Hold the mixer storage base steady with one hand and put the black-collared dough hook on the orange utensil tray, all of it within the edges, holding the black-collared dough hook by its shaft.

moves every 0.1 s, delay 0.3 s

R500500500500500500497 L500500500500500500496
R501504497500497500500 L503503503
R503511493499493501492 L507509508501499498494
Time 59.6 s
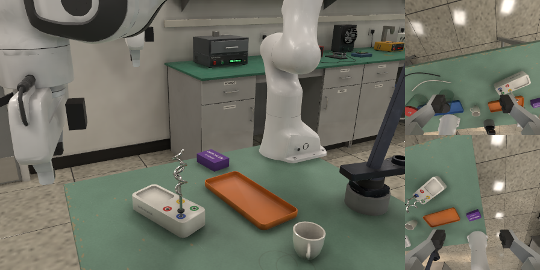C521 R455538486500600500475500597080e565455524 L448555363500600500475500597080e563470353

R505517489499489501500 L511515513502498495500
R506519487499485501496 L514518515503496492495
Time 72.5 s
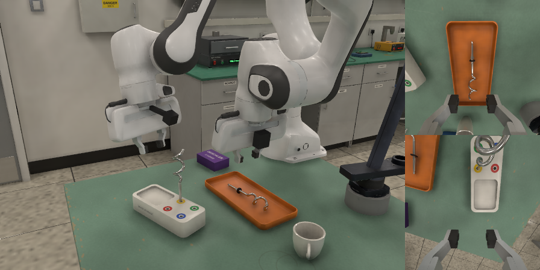C521 R469586450519597482433500426040e537463509 L528592449495599509585500553040e578465373

hold
hold
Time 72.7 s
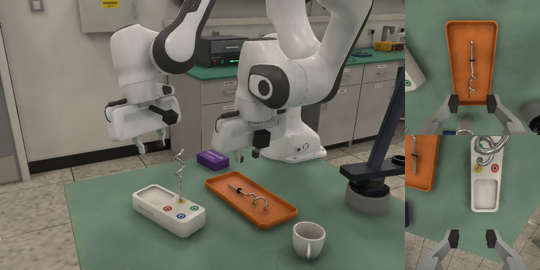C521 R469586450519597482433500426040e537463509 L528592449495599509585500553040e578465373

hold
hold
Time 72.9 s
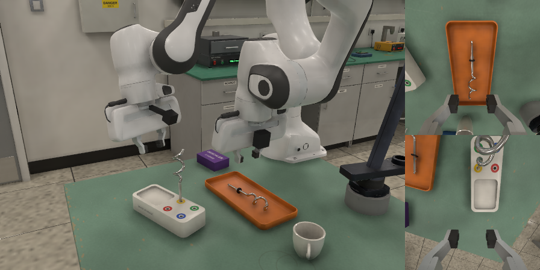C521 R469586450519597482433500426040e537463509 L528592449495599509585500553040e578465373

hold
hold
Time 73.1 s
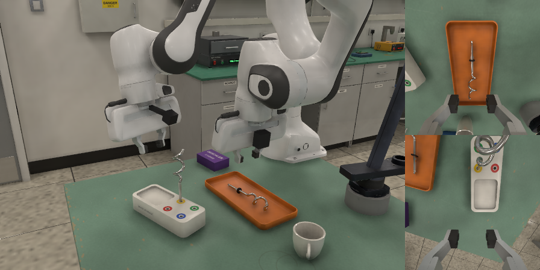C521 R469586450519597482433500426040e537463509 L528592449495599509585500553040e578465373

hold
hold
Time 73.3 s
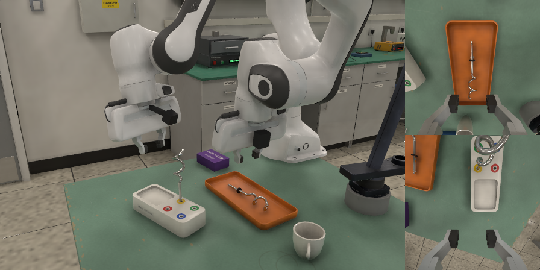C521 R469586450519597482433500426040e537463509 L528592449495599509585500553040e578465373

done
